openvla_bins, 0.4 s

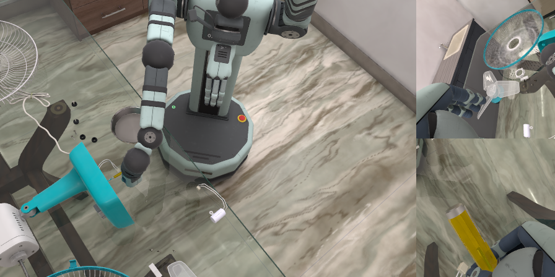R -265 96 1168, -64 -21 74, 30 82 49, 0, tips 15 33 103, 15 40 103, 5 39 51, -9 36 47. L 9 -130 904, -10 50 86, 13 -85 51, 81, tips 13 10 103, 18 -89 104, 3 -89 105, -11 -90 102. Camera 1133, 11 -50 -86

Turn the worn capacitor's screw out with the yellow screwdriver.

128 127 127 155 110 137 0 128 128 128 128 128 128 128 128 128 128 128 128 128 128 128 128 128 128 255 128 128 128 128 128 128 128 128 128 128 128 128
